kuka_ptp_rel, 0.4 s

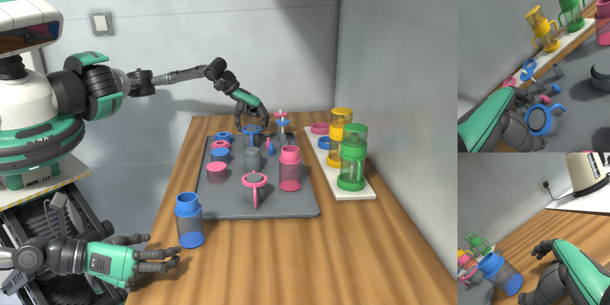R joints 68 49 -79 105 -137 9 -79, 549 23 47, -2 94 -34, 100 3 0, 74, tips 15 2 124, 24 91 125, 6 92 125, -10 40 66, -21 39 60. L joints 124 129 -101 121 62 -71 31, 319 590 71, 0 1 -100, -79 -62 0, 56, tips 15 -11 124, 24 -83 125, 6 -83 125, -10 -40 63, -21 -39 57. Torso joints 199. Base. Camera 1083 -321 516, -63 66 -41, 74 67 -5

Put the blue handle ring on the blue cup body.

R: PTP_REL {A1 0.09, A2 0.01, A3 0.00, A4 0.04, A5 0.04, A6 0.06, A7 0.01}
L: PTP_REL {A1 1.36, A2 -5.32, A3 9.08, A4 1.75, A5 5.68, A6 -10.05, A7 0.98}
L: GRIP(41.4)
L: SET_thumb({thumb_x 0.1, thumb_y -3.1, thumb_z -0.1})
L: SET_index({index_x -0.2, index_y 3.9, index_z -0.1})
L: SET_middle({middle_x 0.0, middle_y 3.8, middle_z -0.3})
L: SET_ring({ring_x 0.1, ring_y 0.0, ring_z -3.3})
L: SET_little({little_x -0.3, little_y -0.4, little_z -2.5})
